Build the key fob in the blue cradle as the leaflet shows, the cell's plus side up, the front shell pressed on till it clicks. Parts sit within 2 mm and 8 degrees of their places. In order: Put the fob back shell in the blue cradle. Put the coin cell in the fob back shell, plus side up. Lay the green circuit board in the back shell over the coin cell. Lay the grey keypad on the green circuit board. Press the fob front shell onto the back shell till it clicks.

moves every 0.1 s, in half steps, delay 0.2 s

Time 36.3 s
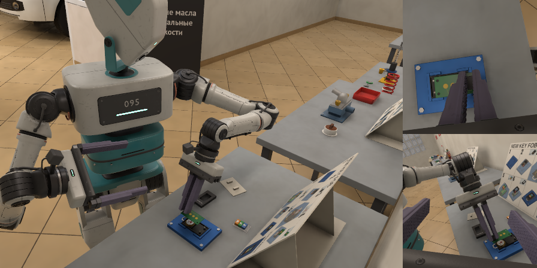C531 R469629420579517558547543423128e378672415 L501683435473590467422500563010e567637513

L501504502
hold
hold
L506502494
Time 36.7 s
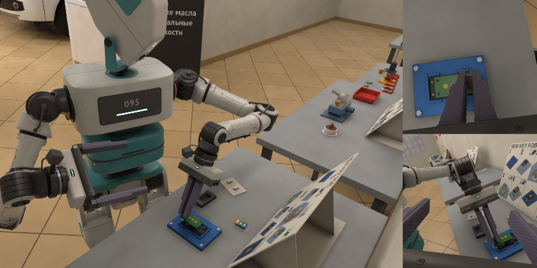C531 R469629420579517559547543423128e378672415 L501685435472590466422500563010e567637514

L513506490
L513508490
L512508493
L507508496
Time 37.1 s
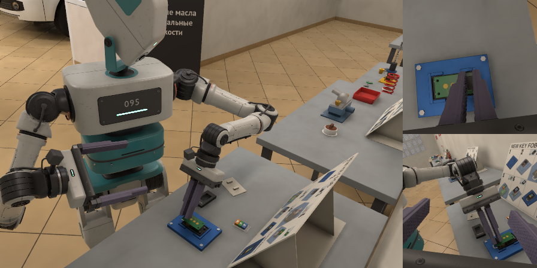C531 R469629420579517559547543423128e378672415 L502686433472590466422500563010e567638514

L502506499
L500504500
L498502501
L500502500
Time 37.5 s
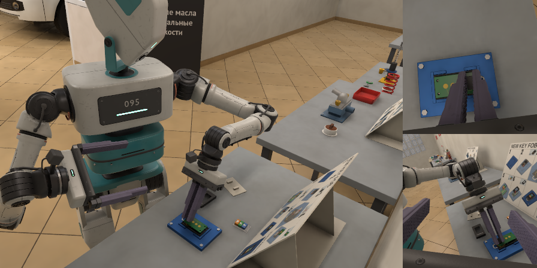C531 R469629420579517559547543423128e378672415 L504687433472590466422500563010e567638515

L499502498
L502502499
L503502501
L501502502
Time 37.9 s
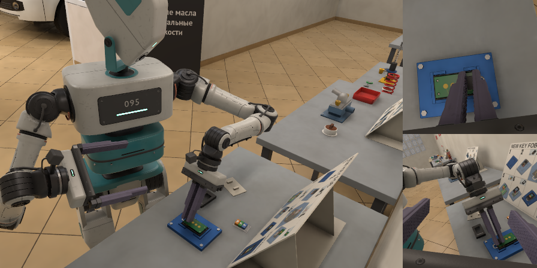C531 R469629420579517559547543423128e378672415 L503688432472590466422500563010e567638515

L498502501
L498504501
hold
hold
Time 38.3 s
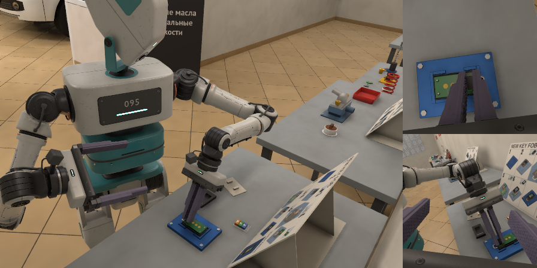C531 R469629420579517559547543423128e378672415 L503688433472590466422500563010e567639515

hold
L500500500500500500511
hold
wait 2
L502494499
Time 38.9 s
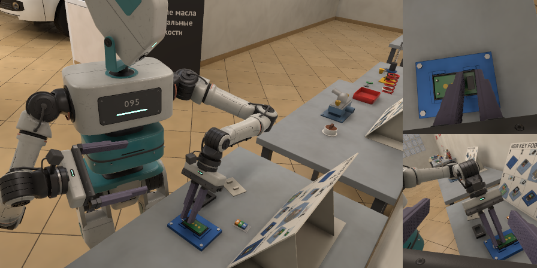C531 R469629420579517559547543423128e378672415 L503688433472590466422500563021e567639515

L502486499
L505474501500500500538
L515462502
L539462507500498500500
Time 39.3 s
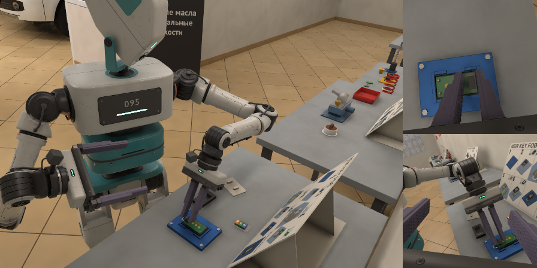C531 R469629420579517559547543423128e378672415 L504685433472590466422500563042e567637515

L567474511498496501500
L587486513497496502500
L594492513497496502500e510480567
L595498515497494502500
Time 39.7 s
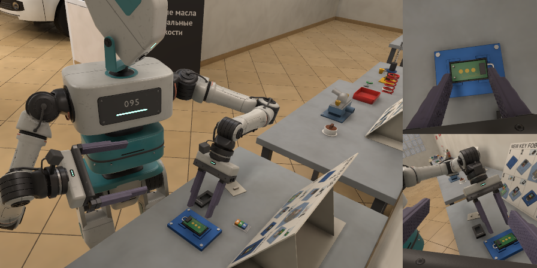C531 R469629420579517559547543423128e378672415 L517679434472589464421500561059e570633524

L597502514497494502500
L592506513498496501500
L581512510498496501500
L559522504498496501500
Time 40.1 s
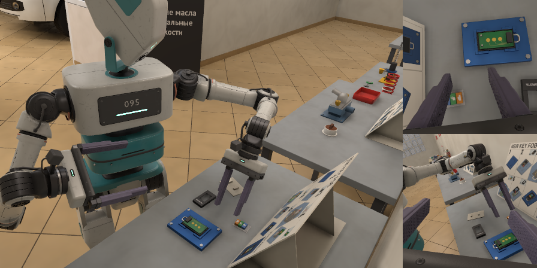C531 R469629420579517559547543423128e378673415 L536679437472588462419500558059e570631534

L531532498
L510528494
L502514496
hold
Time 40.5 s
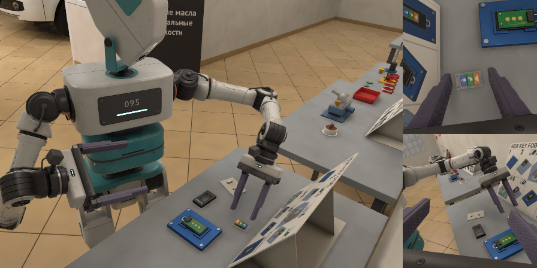C531 R469629420579517558547543423128e378673415 L547685437472587460418499557059e570632538

L500500500
hold
L498506497500500500497
L496518493
L493524492
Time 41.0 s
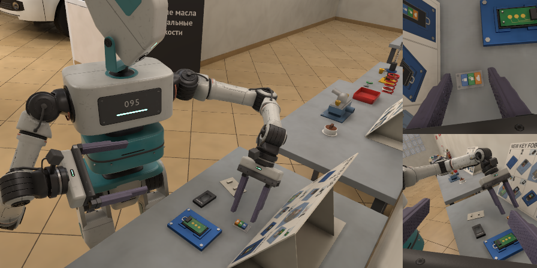C531 R469629420579517559547543423128e378673415 L547686437472588460418500557059e570632538

L493524492
L497522495500498500497
L498518497
L499510498500500500497
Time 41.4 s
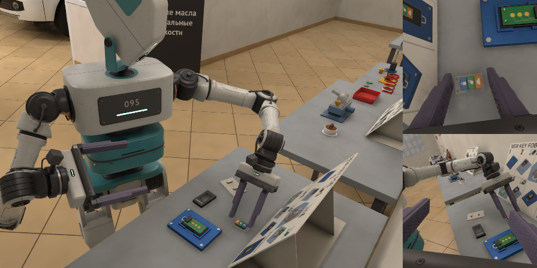C531 R469629420579517559547543423128e378673415 L545691435472588460418500557053e570634537

L500504500
hold
L500500500500500500497
hold
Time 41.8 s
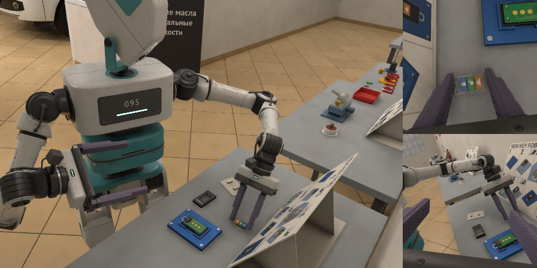C531 R469629420579517559547543423128e378673415 L545692435472588460418500557050e570635537

L500500500500500500497
hold
L500500500500500500497
hold
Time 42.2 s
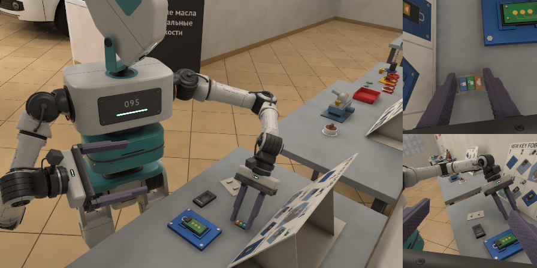C531 R469629420579517559547543423128e378673415 L545692435472588460418500557044e570635537

L500500500500500500497
hold
L500500500500500500497
hold
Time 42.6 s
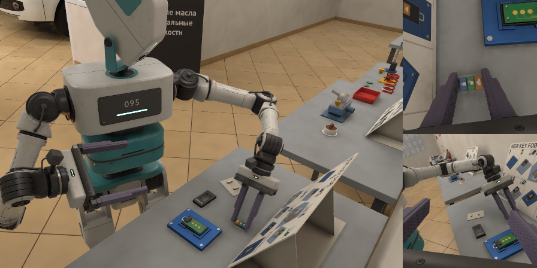C531 R469629420579517559547543423128e378673415 L545692435472588460418500557036e570635537

L500500500500500500497
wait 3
L500492500
L500482500
L496464500
L486452499500502500500
L460454496500504500500
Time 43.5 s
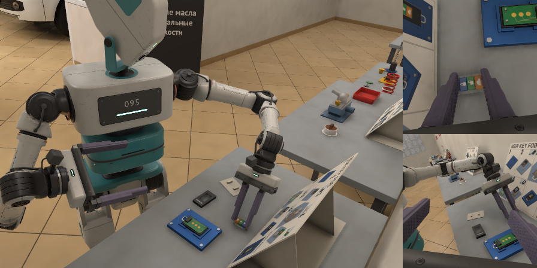C531 R469629420579517559547543423128e378673415 L545688435472588460418500557036e570634536

L432462492500506500500
L414472489500506500500
L408480487500506500500e500498458
L412490490500506500500e498498454
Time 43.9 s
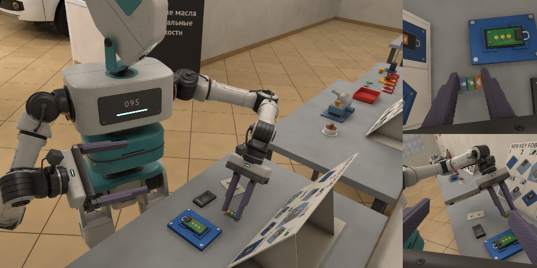C531 R469629420579517559547543423128e378673415 L534680434471588461419500559036e570632534

L421498489500506500500
L440510489
L460518491499504503500
L478522495
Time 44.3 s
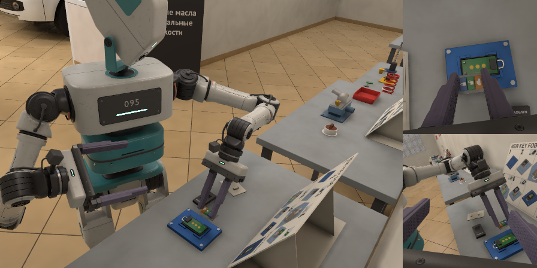C531 R469629420579517559547543423128e378673415 L515679432470588463422500562036e569633522

L495522499
L500514500500500500500
hold
hold
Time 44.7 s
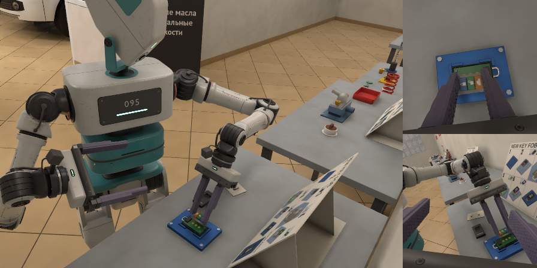C531 R469629420579517559547543423128e378673415 L512683431469587463423500563036e569636521

L493504492
L486508485
L486510485500498500500
L490510487
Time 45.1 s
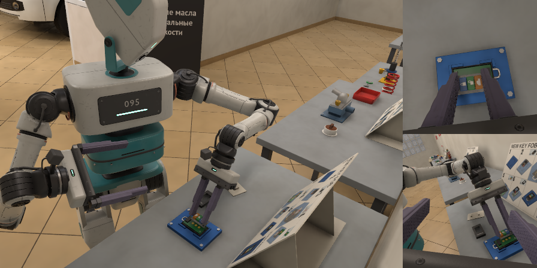C531 R469629420579517559547543423128e378673415 L511684430469587463423500564036e569636520

L496510493
L499508498
hold
L498502501
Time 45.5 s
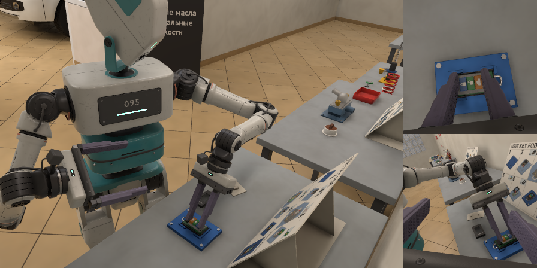C531 R469629420579517559547543423128e378673415 L509686428469587462422500563036e568638517

L499502498
L501502497
L502502499
L501502502
hold
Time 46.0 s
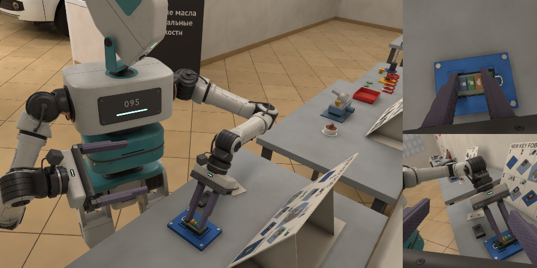C531 R469629420579517559547543423128e378673415 L509687427469587462422500563036e567638517

L500502500
hold
hold
L500500500500500500511
hold
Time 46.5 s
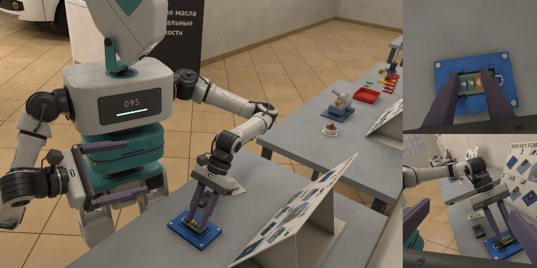C531 R469629420579517559547543423128e378673415 L509687428469587462422500563036e567638517

hold
hold
R502502503498500501460 L500498500
R516516516494498501460 L500490500
R532532530487498506460 L501478502
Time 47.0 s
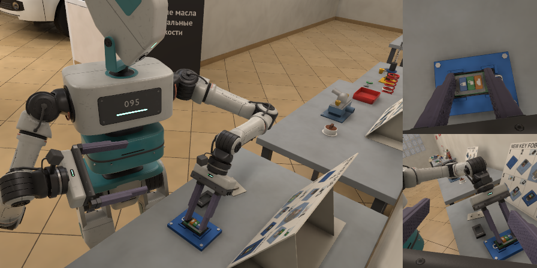C531 R469629420579517558547543423128e378672415 L509687428469587462422500563047e567638517

R545546540479496508500 L509462507502496499500
R551554546474494511460 L523450514503488498500
R553556550471492513468 L549452531505476497500
R553556550469492511500 L572462550505464497500
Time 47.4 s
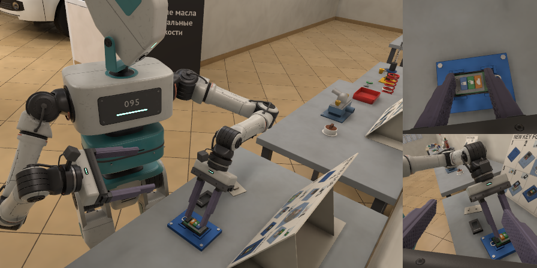C531 R477637427577528558548536420088e382673415 L511681428471588462421500561047e569634518

R549556547469492511500e549492492 L586470558505456497500
R546554545469490514500 L591476562504452495500
R545552543469488514500 L593480561501448495500
R544550541472488515500 L594482563498446497500
